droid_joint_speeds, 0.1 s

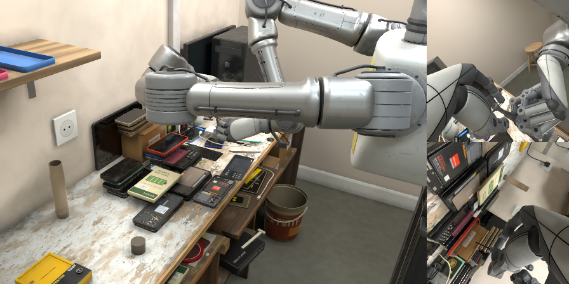R joints 109 12 -129 130 -164 103 -113, 540 -82 169, 86 -45 -23, 43 89 -14, 0, tips 18 40 122, 20 61 123, 7 49 68, -11 46 60. L joints 80 35 -83 74 -38 61 107, 555 -70 227, -22 -17 -96, 33 92 -23, 26, tips 15 -29 134, 25 -72 135, 6 -72 135, -11 -73 131. Torso joints 713. Camera 80 967 710, 37 -81 -46, -90 -44 5

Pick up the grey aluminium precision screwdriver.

[0.00, 0.00, 0.00, 0.00, 0.00, 0.00, 0.00, 1.00, 0.000, 0.000, 0.000, 0.000, 0.000, 0.000, 0.000, 0.000, 0.000, 0.000, 0.000, 0.000, -0.08, -0.05, -0.03, 0.01, -0.04, -0.08, -0.04, 0.75, 0.000, 0.000, 0.000, 0.000, 0.000, 0.000, 0.000, 0.000, 0.000, 0.000, 0.000, 0.000, 0.000]
